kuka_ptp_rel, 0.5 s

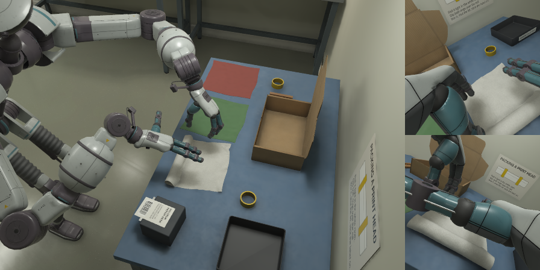R joints 78 36 -50 121 24 -86 59, 738 -58 918, 21 12 -97, 98 3 22, 119, tips 155 5 41, 37 177 120, 7 193 122. L joints 112 40 -76 96 69 -74 53, 815 85 963, -19 -15 -97, -98 12 17, 74, tips 21 -11 153, 29 -105 155, 6 -106 154. Torso joints 384. Base. Camera 1096 -807 1939, -20 65 -74, 96 29 0

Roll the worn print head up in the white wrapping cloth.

R: PTP_REL {A1 -6.14, A2 -0.84, A3 -7.28, A4 4.94, A5 -21.13, A6 0.74, A7 7.64}
L: PTP_REL {A1 0.22, A2 -1.00, A3 -0.11, A4 -1.60, A5 0.08, A6 3.74, A7 -10.66}
L: GRIP(104.7)
L: SET_thumb({thumb_x 0.1, thumb_y 10.9, thumb_z 0.1})
L: SET_index({index_x 0.1, index_y -11.6, index_z 0.1})
L: SET_middle({middle_x -0.1, middle_y -11.4, middle_z 0.1})
